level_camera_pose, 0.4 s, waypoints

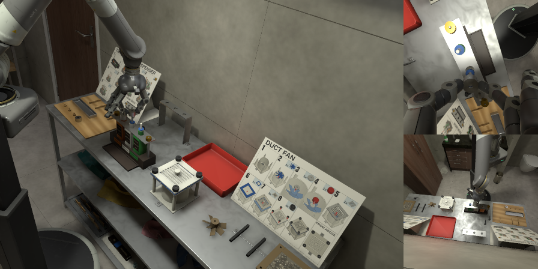R -212 744 1193, -1 100 0, -95 -1 -33, 25, tips 0 -25 175, 30 106 172, 0 23 178, -30 101 174. Base. Camera 978, 7 57 82, 99 -13 0
R447686548499600500405499467025t500500500i500500500m500500500r500500500 B500500500

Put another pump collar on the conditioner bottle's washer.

R448686548500600499406499465010t500515495i500502499m500477492
